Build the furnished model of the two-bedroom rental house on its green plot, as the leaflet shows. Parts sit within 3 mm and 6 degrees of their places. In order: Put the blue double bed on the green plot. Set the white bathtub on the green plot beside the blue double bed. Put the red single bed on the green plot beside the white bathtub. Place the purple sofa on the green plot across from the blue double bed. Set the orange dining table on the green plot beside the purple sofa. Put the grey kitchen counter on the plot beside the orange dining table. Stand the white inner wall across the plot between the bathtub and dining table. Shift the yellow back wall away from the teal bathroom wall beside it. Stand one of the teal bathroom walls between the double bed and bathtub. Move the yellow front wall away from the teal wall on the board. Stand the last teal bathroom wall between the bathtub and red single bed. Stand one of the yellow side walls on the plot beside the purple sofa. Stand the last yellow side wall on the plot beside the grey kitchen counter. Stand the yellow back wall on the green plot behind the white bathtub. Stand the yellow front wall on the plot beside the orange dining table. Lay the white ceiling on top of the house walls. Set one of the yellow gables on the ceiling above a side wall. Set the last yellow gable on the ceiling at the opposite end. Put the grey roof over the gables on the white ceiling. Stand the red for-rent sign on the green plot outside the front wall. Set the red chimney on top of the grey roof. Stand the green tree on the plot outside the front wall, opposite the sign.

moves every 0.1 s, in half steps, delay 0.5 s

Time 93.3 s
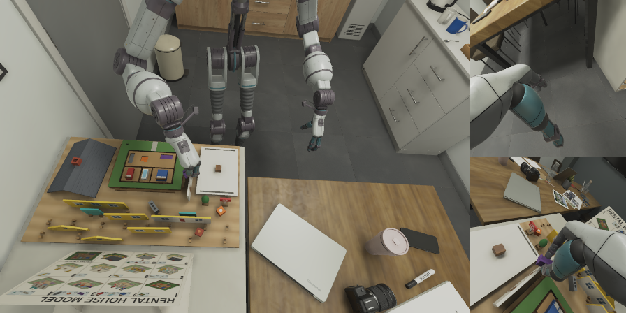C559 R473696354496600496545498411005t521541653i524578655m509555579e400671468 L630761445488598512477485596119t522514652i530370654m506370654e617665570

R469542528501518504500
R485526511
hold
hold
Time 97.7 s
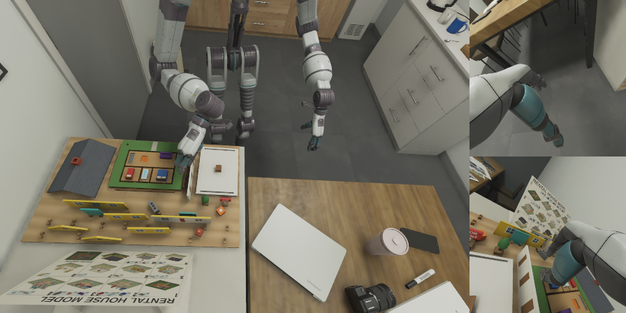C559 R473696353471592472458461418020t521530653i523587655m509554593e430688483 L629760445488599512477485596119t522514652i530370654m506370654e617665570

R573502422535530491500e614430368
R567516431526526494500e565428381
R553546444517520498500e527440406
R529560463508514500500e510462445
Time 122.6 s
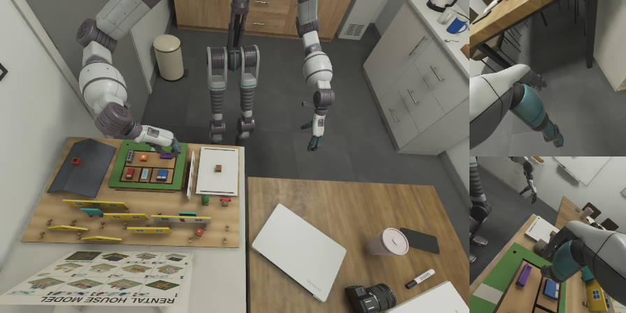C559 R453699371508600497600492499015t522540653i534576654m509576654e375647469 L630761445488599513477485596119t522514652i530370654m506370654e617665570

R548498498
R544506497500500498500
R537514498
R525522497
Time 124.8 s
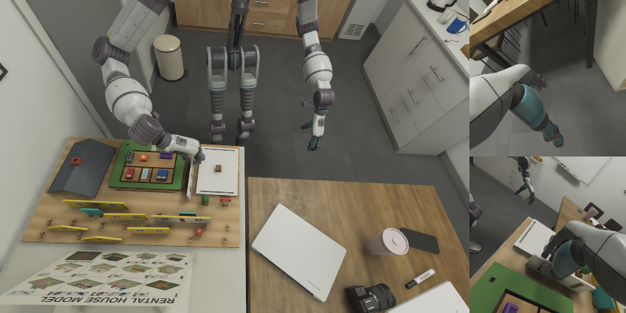C559 R474708370509600499600491499008t521544654i534573655m509572655e386658462 L630761445488598512477485596119t522514652i530370654m506370654e617665570

R500498500t503530488i497488495m499487494
R498482500500502500500
R494464499500506500500t503527489i497487495
R487446495500520502500
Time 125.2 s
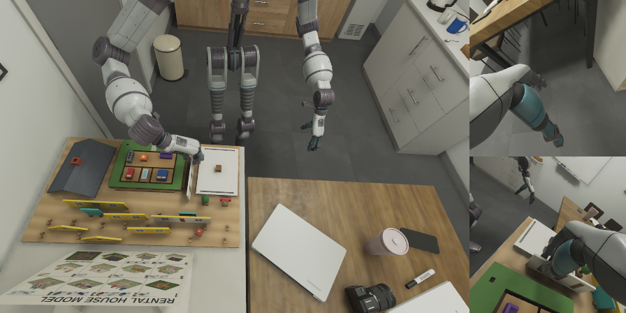C559 R474708370509600499600491499003t521545654i534569655m509569655e386658462 L630761445488599512477485596119t522514652i530370654m506370654e617665570

R479440493501534506500
R472448490500548508500
R468462487500556508500e485492538
R466478486502558509500e497504540
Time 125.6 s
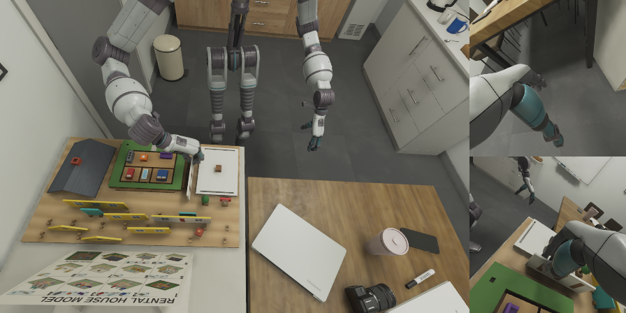C559 R474706370509600499600491498000t521549653i533569655m509569654e385656462 L630761445488598512477485596119t522514652i530370654m506370654e617665570

R464486486502558509500e504512536
R465492484502558509500e511518531
R465498484504558509500e521526525
R463494482504558509500e527530516
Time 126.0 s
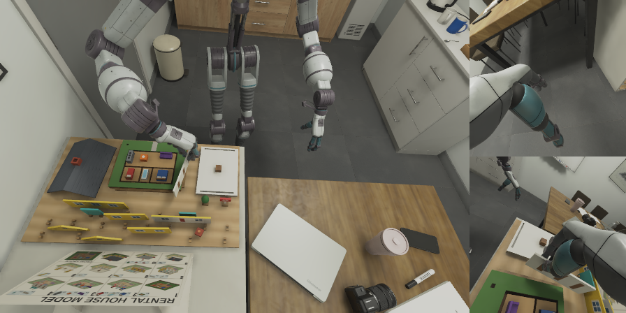C559 R469695368504600498595496470000t521548653i533569655m509569654e380653468 L630761445488599512477485596119t522514652i530370654m506370654e617665570

R465498484506558510500e532534511
R465500484507558508500
R463496482507558508500
R463500483508556508500
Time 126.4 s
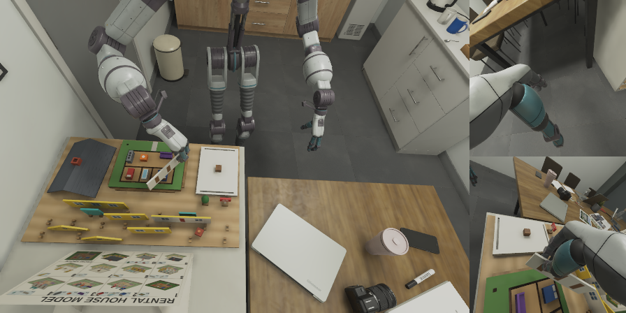C559 R462692366498600500578501437000t521548653i533569655m509569654e381655473 L629761445488598513477485596119t522514652i530370654m506370654e617665570

R463502483509554506500
R470522487507546506500
R479542491505534503500
R489552495503518503500
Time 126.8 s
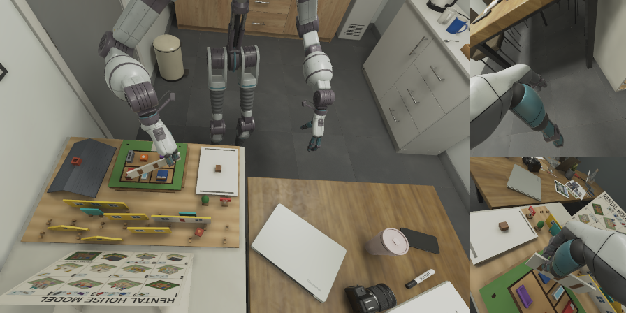C559 R453691362495600507540509409000t521548653i533569655m509569654e389663475 L630761445488599512477485596119t522514652i530370654m506370654e617665570

R496546499502506502500
R500528500500502502500
hold
hold
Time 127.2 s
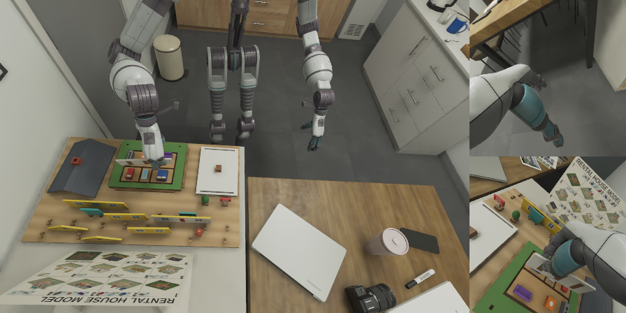C559 R445694359496599515504515401000t521548653i533569655m509569654e396668474 L630761445488598512477485596119t522514652i530370654m506370654e617665570

R500500500
R500500502
R500504508500498502500
R501506513497496503500
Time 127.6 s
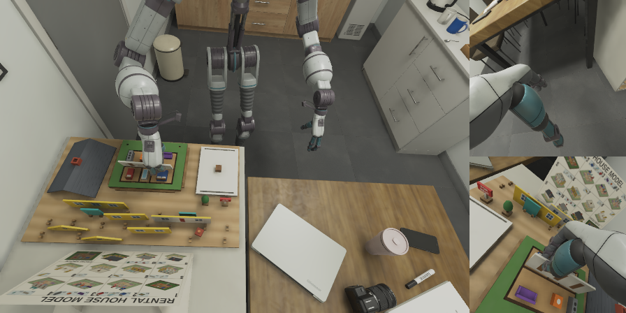C559 R444702359496599516498516401000t521548653i533569655m509569654e398670476 L629761445488598512477485596119t522514652i530370654m506370654e617665570

R502506511
R500504508
R499506504
R500508500
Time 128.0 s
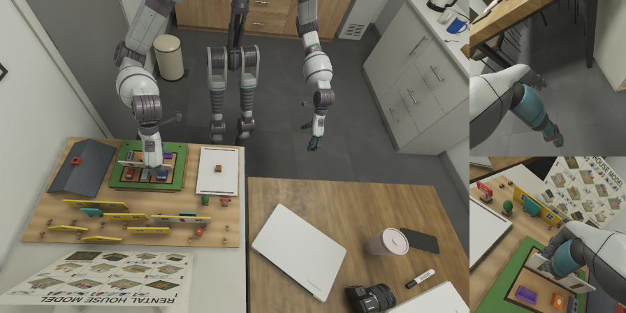C559 R444702359496599516498516401000t521548653i533569655m509569654e398670476 L630761445488598512477485596119t522514652i530370654m506370654e617665570

R501506496
R499502494
R499500496498500500500
R500500502494500501500
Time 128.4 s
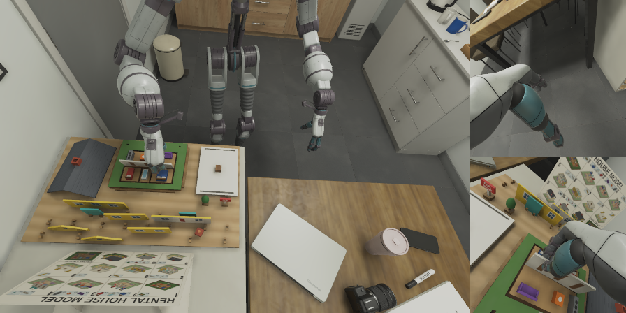C559 R444703361494599515500515401000t521548653i533569655m509569654e397670478 L630761445488599512477485596119t522514652i530370654m506370654e617665570

R501502513484500500500
R502504519475498501500
R501510525472498498500m498486493
R497512524472500496500
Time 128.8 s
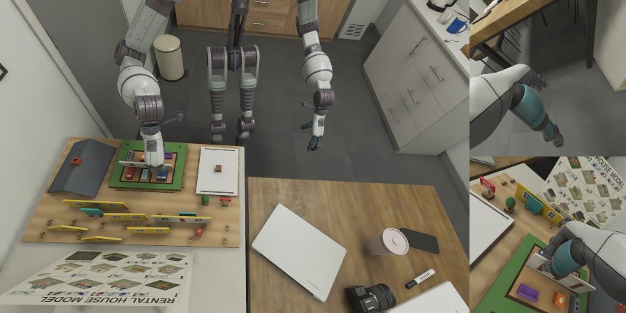C559 R444704360495599514500514401000t521548653i533569655m509569654e397670478 L630761445488598512477485596119t522514652i530370654m506370654e617665570

R497512516481500494500
R495506505493500494500
R496504499
hold
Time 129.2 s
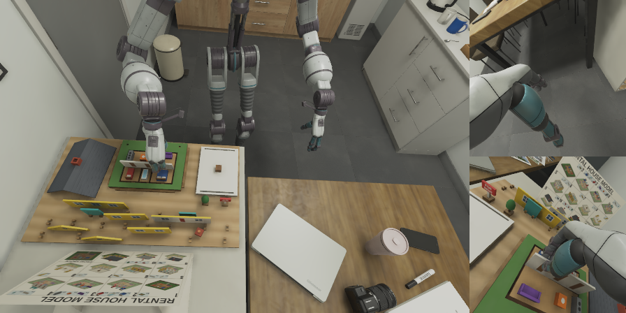C559 R444705363495600499501499400000t521548653i533569655m509569654e398670491 L630761445488598512477485596119t522514652i530370654m506370654e617665570

R500502500500500500500
hold
Rt502520493i499490496m500490495
R498502500t501507498i500497499m500496499
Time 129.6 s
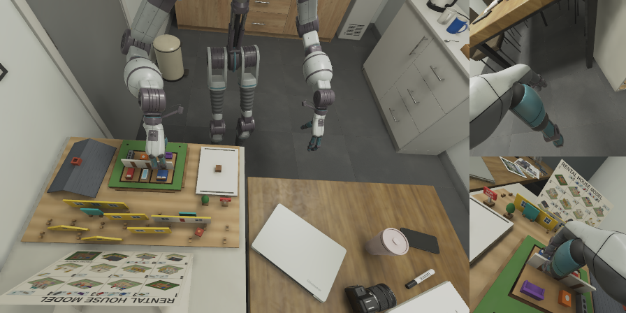C559 R444706365498600491500491400000t521548653i533569655m508569654e399670499 L630761445488599512477485596119t522514652i530370654m506370654e617665570

R496502499t500499500i499500500m499500500
Ri499501500m499501500
R498500500
Rt500500499i500501500m500501500
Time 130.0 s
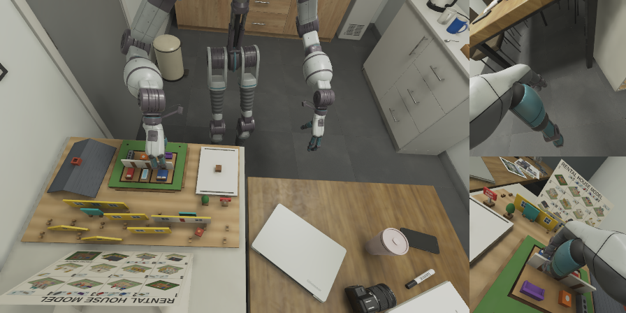C559 R444706365498600491500491400000t521548653i534569654m509569654e398670500 L630761445488599512477485596119t522514652i530370654m506370654e617665570

R498498500t500498500i500503500m500503500
R500498500t500494500i500506500m501506500
R500494500
R502482500t500497500i501502500m501502500
R502466500
R500438498
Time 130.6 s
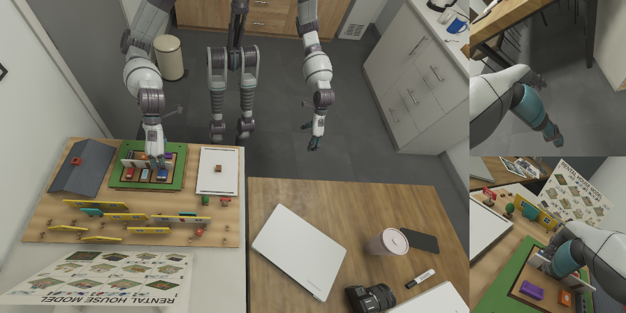C559 R443706365498600491500491400004t521546653i533571655m508571655e398670500 L629761445488598512477485596119t522514652i530370654m506370654e617665570

R493418492t500499500i500501500m500501500
R477430472
R458460452
R440490429500502498500
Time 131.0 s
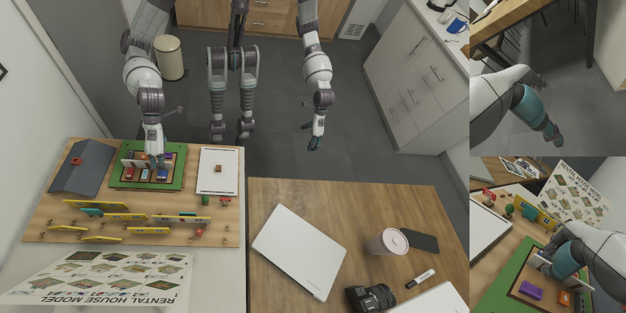C559 R443705365498600491500491400015t521540653i533576655m509576655e398670499 L630761445488599512477485596119t522514652i530370654m506370654e617665570

R427512416
R423522411
R422522411
R423522411
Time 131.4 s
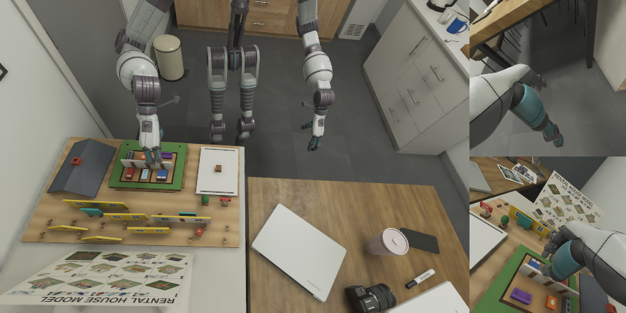C559 R442690362498600491500491400016t521540653i534576655m509576655e394667493 L630761445488599512477485596119t522514652i530370654m506370654e617665570

R425524414498502500500
R432530421
R440536431
R461536456
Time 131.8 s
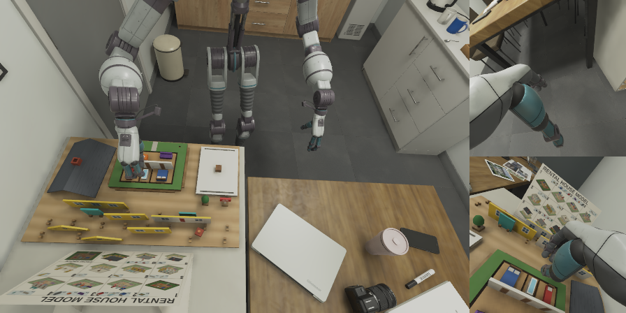C559 R427691346499600491499491400016t521540653i534577655m509577655e389664481 L629761445488598512477485596119t522514652i530370654m506370654e617665570

R482532480
R495518493
hold
R500502500
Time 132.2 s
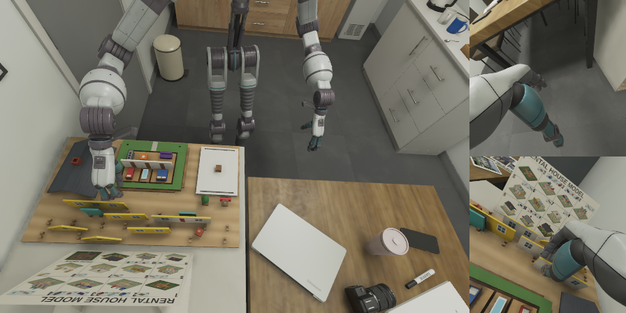C559 R410697326500600491499491400016t521540653i534577655m509577655e387660466 L630761445488598513477485596119t522514652i530370654m506370654e617665570

hold
hold
hold
hold
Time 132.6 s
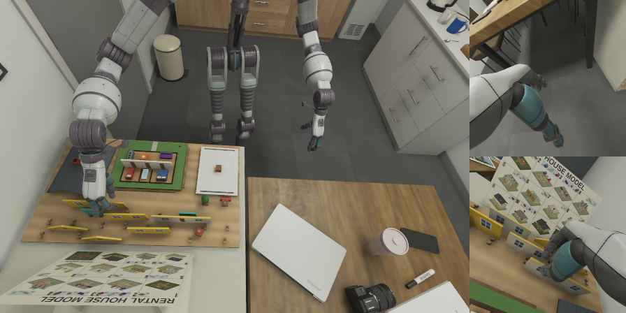C559 R406702321500600491499491400016t521540653i534577655m509577655e388660464 L629761445488598513477485596119t522514652i530370654m506370654e617665570

R502510500
R500518500
R500524500
R500520500t500502500i500498500m500498500
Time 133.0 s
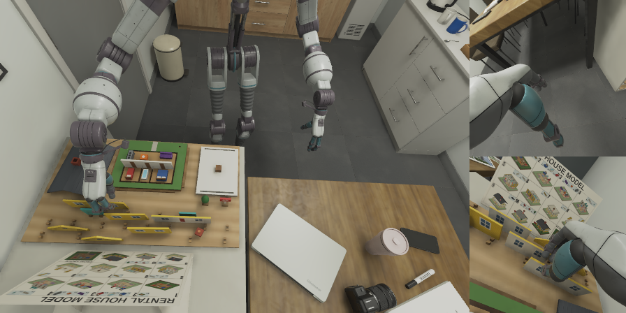C559 R406702321500600491499491400016t521540653i534577655m509577655e388660464 L630761445488599512477485596119t522514652i530370654m506370654e617665570

R500518500t500505500i500495500m500494500
R500512500i500495500
R500506500t500504500i500494500m500494500
Rt500504500i500494500m500494500
Rt500504500i500494500m500494500
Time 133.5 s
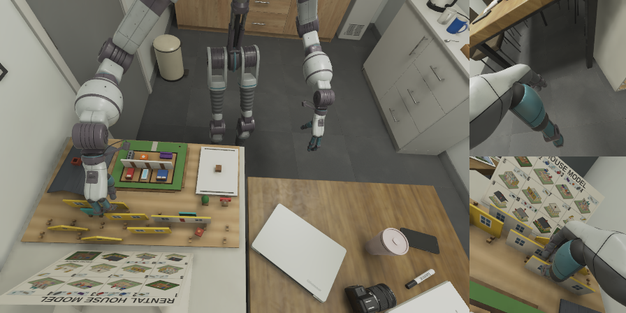C559 R406706321500600491499491400016t521540653i534577655m509577655e389661464 L630761445488598512477485596119t522514652i530370654m506370654e617665570

Rt501504499i499497499m500497498
Rt502515495i498494497m499494496
Rt503525490i498490495m499490494
R500496500t503527488i498488494m499488493
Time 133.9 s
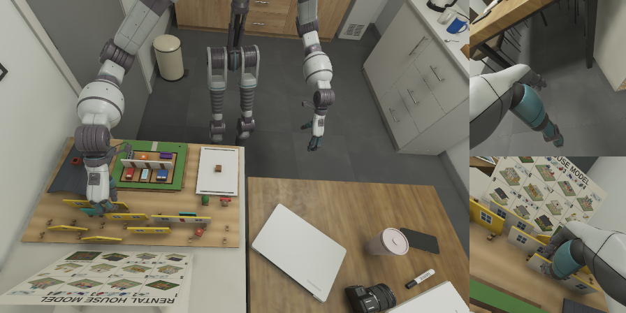C559 R406708321500600491499491400005t521545653i534570655m509570655e390662465 L630761445488599512477485596119t522514652i530370654m506370654e617665570

R500478500t503527489i497486495m499486493
R500460502
R498464508502500500500
R500484516506500499500
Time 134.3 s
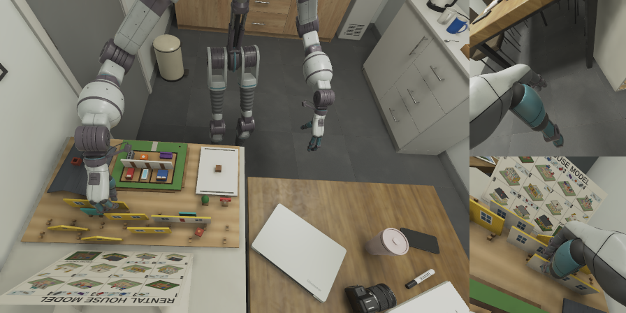C559 R406708321499600491499491400001t521546653i533568655m509568655e390662465 L630761445488598512477485596119t522514652i530370654m506370654e617665570

R500512518
R499530514504500501500
R500528508
R500510502
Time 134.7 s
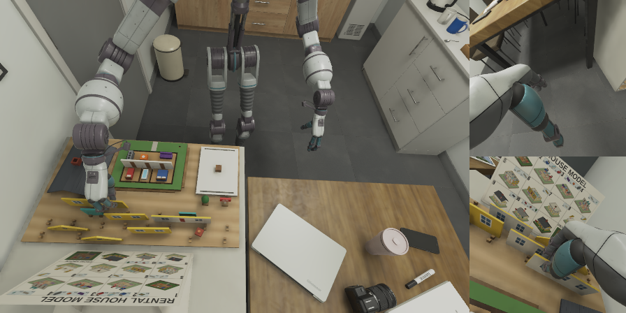C559 R406704321499600490499490400000t521547653i533567655m510568654e388661464 L630761445488599512477485596119t522514652i530370654m506370654e617665570

hold
hold
R500506502496500499500
R499510504494500499500
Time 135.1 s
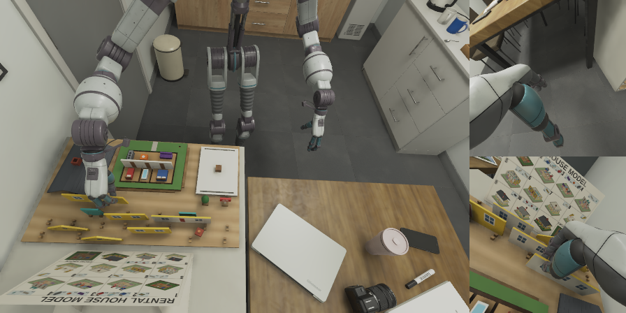C559 R406705325499600494499494400000t521547653i533567655m510567655e387660466 L630761445488598512477485596119t522514652i530370654m506370654e617665570

R501512504
R500506500
hold
hold
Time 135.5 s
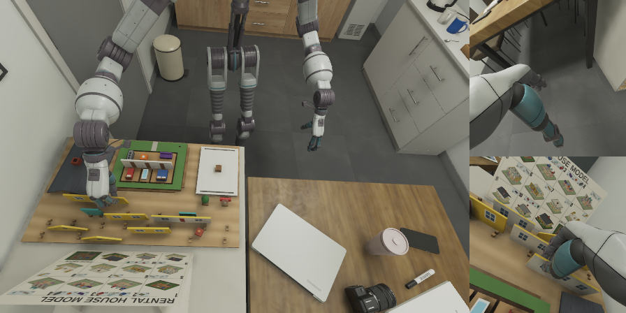C559 R406706325499600494499494400000t521547653i533567655m510567655e388660466 L630761445488599512477485596119t522514652i530370654m506370654e617665570

hold
R498502500t501514496i499493498m499493497
Rt499500500i500499500m500499500
R498502500t500499500i500501500m500501500
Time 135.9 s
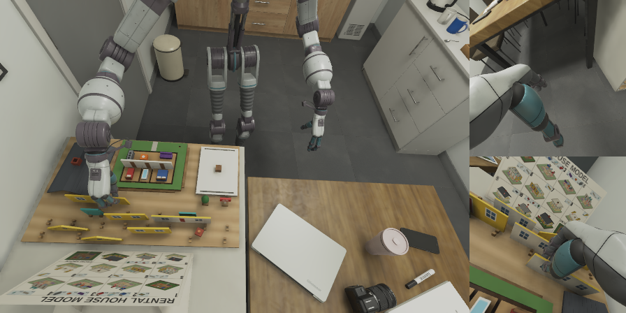C559 R406708325500600491499491400000t521547653i533567655m510567655e388662468 L630761445488599512477485596119t522514652i530370654m506370654e617665570

hold
R498502500t500500499i500501499m500501499
Ri500501500m500501500
Rt500496500i500505500m500505500
R500498500t500494500i500507500m500507500
R500496500i500505500m499505500
